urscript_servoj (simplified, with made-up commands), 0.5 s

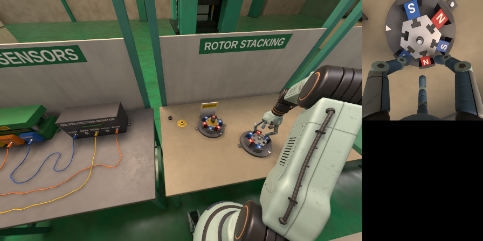R joints 44 41 86 6 52 -62, 394 -387 86, -4 5 -100, 97 25 -2, 55, tips 0 -36 147, 32 18 147, -30 17 147. Torso joints 301. Base. Camera 47 196 700, 64 -12 -76, -18 -98 0
servoj([0.7674, 0.7147, 1.4965, 0.1031, 0.9147, -1.0845])
rq_move(155)
set_thumb([0.000, -0.036, 0.147])
set_index([0.032, 0.018, 0.147])
set_middle([-0.030, 0.017, 0.147])
set_torso([0.301])
set_base([0.000, 0.000, 0.0000])

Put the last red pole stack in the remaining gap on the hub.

servoj([0.8572, 0.6336, 1.6592, 0.1611, 0.8119, -0.3240])
set_middle([-0.031, 0.018, 0.147])
set_base([0.000, 0.000, -0.0001])
